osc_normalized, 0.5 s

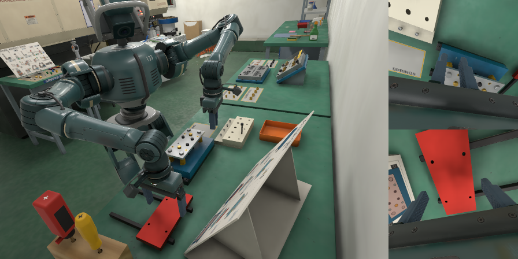R 564 -217 65, -1 1 -100, -92 -38 0, 100. L 437 109 138, 0 -1 -100, 49 -87 1, 23. Base. Camera 963 -400 565, -67 53 -52, 65 75 -9

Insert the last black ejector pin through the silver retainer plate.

[0.000, 0.000, 0.000, 0.000, 0.000, 0.000, -0.81, 0.126, 0.682, -0.009, 0.007, 0.001, 0.000, 0.58, 0.000, 0.000, 0.000]
